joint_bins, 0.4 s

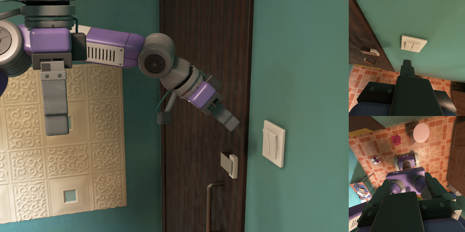R joints -54 7 -10 84 -13 103 42, 294 -45 1445, 0 0 -100, 0 -100 0, 94. L joints 0 26 13 79 -48 38 30, 657 184 1344, 73 1 -68, 1 -100 0, 0. Torso joints 373. Camera 294 -662 1601, 26 93 -25, 96 -27 0

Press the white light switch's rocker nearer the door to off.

128 128 128 128 128 128 128 255 129 147 126 109 127 125 124 0 128
